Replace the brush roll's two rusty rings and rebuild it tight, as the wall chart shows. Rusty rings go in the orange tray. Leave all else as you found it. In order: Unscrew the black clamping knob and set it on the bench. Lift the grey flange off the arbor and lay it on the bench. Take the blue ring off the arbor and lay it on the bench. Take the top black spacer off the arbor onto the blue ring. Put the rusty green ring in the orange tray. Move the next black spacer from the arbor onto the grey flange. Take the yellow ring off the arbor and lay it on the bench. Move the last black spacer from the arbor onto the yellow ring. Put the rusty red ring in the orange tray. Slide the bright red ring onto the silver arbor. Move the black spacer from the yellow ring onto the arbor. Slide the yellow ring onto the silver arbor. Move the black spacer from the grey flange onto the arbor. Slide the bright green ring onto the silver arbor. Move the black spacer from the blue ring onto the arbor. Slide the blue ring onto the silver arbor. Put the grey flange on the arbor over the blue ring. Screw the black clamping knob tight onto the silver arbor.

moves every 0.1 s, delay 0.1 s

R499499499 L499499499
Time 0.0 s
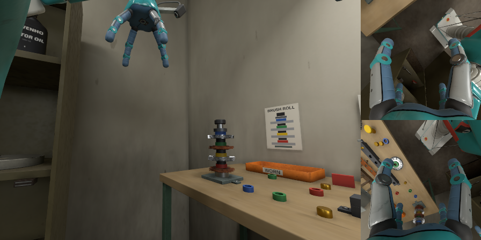C493 R543452279499600499425500567126t500427623i572500623m500572623r428500623e571420216 L478452331500600501574501433126t500573623i573500623m500427623r427500623e415429314 E542493

R499497499 L499497499
R499493499e508503506 L499493499e501501507
R499487499e512502511 L500487499e502499511
R500482500e511498511 L500483500e502494511
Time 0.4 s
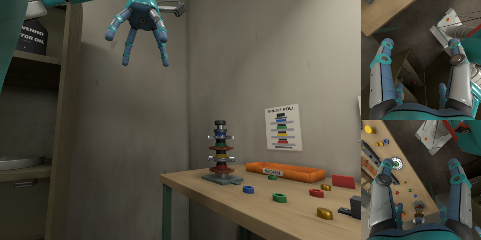C493 R543452279499600500425500566126t500427623i572500623m500572623r428500623e572422217 L478451331500600501575500433126t500573623i573500623m500427623r427500623e416430315 E542493

R499478499e506493510 L499478499e502487507
R499474499e503490509 L499474498e502481503
R499472499e501488508 L499471499e503478500
R500475499e501487506 L500474500e501478499
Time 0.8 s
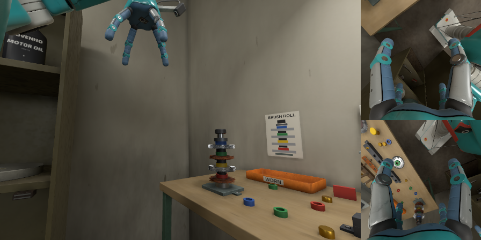C493 R543451279499600500425500567126t500427623i572500623m500572623r428500623e575428221 L478451331500600501575500434126t500573623i573500623m500427623r427500623e417434318 E542493

R500477500e501486505 L500478500e500479499
R500478500e501486504 L500479499e499479499
R499478499e500485504 L500478499e500479500
R500479499e501484503 L500478499e500480500
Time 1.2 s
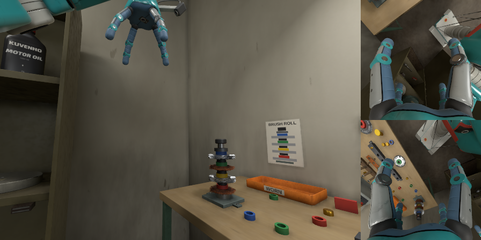C493 R543451279499600499425500567126t500427623i572500623m500572623r428500623e575431224 L478450331500600501575501434126t500573623i573500623m500427623r427500623e417434318 E542493

R500478500e500483502 L500478499e499480500
R499478500e499481501 L499478500e499479499
R499477499e499479499 L499477500e500479499
R499479499e500480499 L499479499e499480500
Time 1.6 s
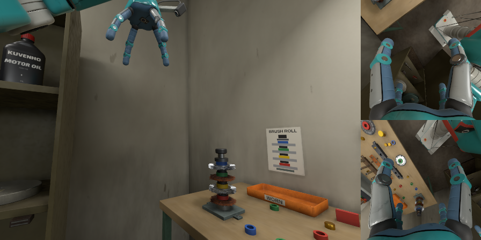C493 R543451279499600499425500567126t500427623i572500623m500572623r428500623e574433225 L478451331500600501575500434126t500573623i573500623m500427623r427500623e418434317 E542493

R500478499e499479499 L500478499e500479500
R500478500e499480500 L500478500e500479500
R499478500e499479500 L500478500e500479500
R499478499e500480500 L500478499e499479500
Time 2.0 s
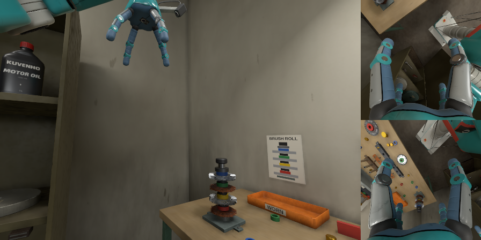C493 R543451280499600499425500566126t500427623i572500623m500572623r428500623e574433224 L479451331500600501575501434126t500573623i573500623m500427623r427500623e418434317 E542493

R500479499e501480500 L500478499e499479500
R500478499e500480500 L499478499e500479500
R500479500e500480500 L499480499e499480500
R499483500e503481500 L499484499e498481501
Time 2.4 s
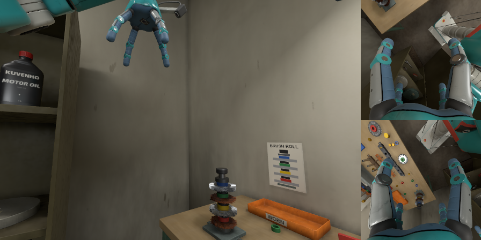C493 R543452280499600499425500566126t500427623i572500623m500572623r428500623e574434224 L479451331500600501575501434126t500573623i573500623m500427623r427500623e418434317 E542493

R499489500e504487500 L500489500e498487501
hold
hold
L499498499
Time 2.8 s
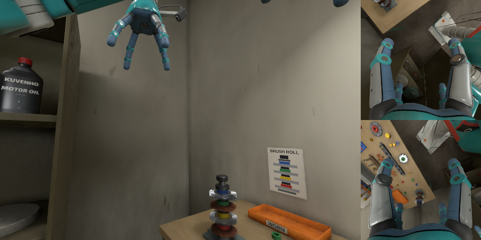C493 R543454280499600499425500567126t500427623i572500623m500572623r428500623e575434224 L479453331500600501575501434126t500573623i573500623m500427623r427500623e417434318 E542493

hold
hold
E499501
E485511
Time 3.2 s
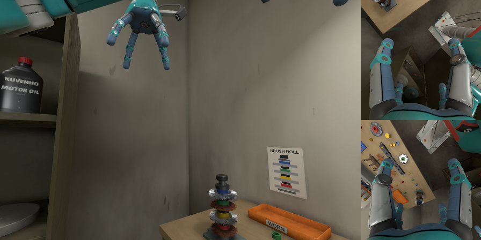C493 R543454280499600499425500567126t500427623i572500623m500572623r428500623e575434224 L479453331500600501575501434126t500573623i573500623m500427623r427500623e417434318 E542493

E458531
E424557
E393581
E371597
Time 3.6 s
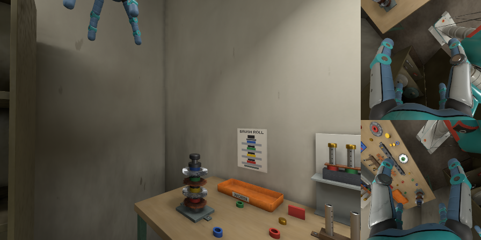C502 R531450286499600499414500551126t500427623i572500623m500572623r428500623e573430238 L458449324500600501586501449126t500573623i573500623m500427623r427500623e401430299 E531502

E363603
E370597
E392581
E425556
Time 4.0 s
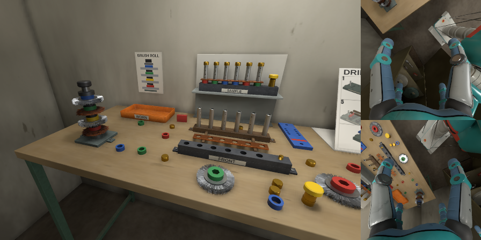C526 R493438293500600499400500497126t500427623i572500623m500572623r428500623e554418274 L411437285499600501600501503126t500573623i573500623m500427623r427500623e376418233 E498526

hold
hold
hold
hold
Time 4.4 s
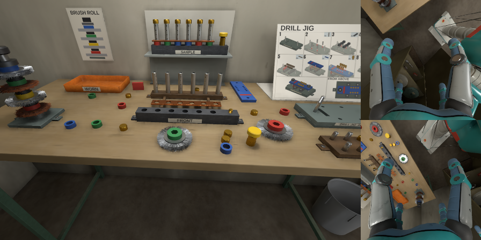C534 R480434291500600499403500478126t500427623i572500623m500572623r428500623e543414284 L401433268499600501597501522126t500573623i573500623m500427623r427500623e376414210 E487534

hold
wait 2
B503500499
B513500496
B527500492
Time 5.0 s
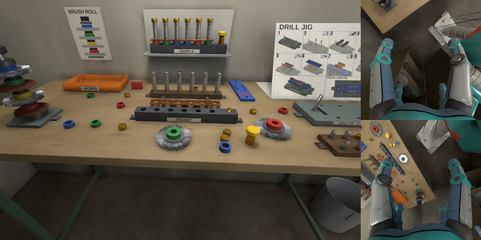C534 R479434291500600499403500477126t500427623i572500623m500572623r428500623e543414285 L400433268499600501597501523126t500573623i573500623m500427623r427500623e376414210 E487534

B539500487
B549499483
B557499480
B560499481
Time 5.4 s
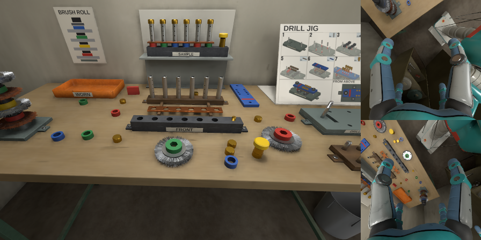C535 R479434291500600499403500477126t500427623i572500623m500572623r428500623e543414285 L400433268499600501597501523126t500573623i573500623m500427623r427500623e376414210 E487534

B560498483
B556498486
B548497492
B537497496
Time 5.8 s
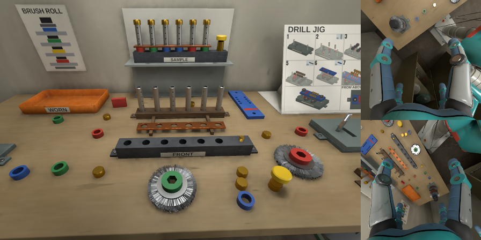C535 R479434291500600499403500477126t500427623i572500623m500572623r428500623e543414284 L400433268499600501597501523126t500573623i573500623m500427623r427500623e376414209 E487534

B524496502
R502497494
hold
hold
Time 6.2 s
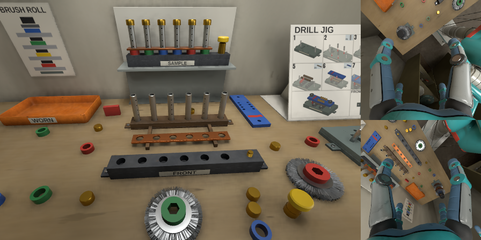C535 R480434291500600498403500477126t500427623i572500623m500572623r428500623e543414284 L400433268499600500597501523126t500573623i573500623m500427623r427500623e376414208 E487534

hold
hold
hold
hold
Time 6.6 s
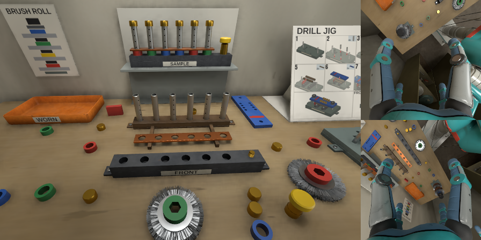C535 R480434291500600499403500477126t500427623i572500623m500572623r428500623e543414284 L400433268499600501597501523126t500573623i573500623m500427623r427500623e376414209 E487534

hold
hold
hold
B500500500 E503500
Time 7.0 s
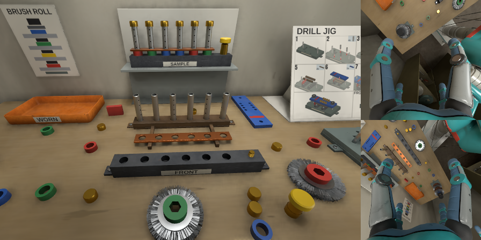C535 R480434291500600499403500477126t500427623i572500623m500572623r428500623e543414285 L400433268499600501597501523126t500573623i573500623m500427623r427500623e376414210 E487534

E521499
E552496
E586494
E611492
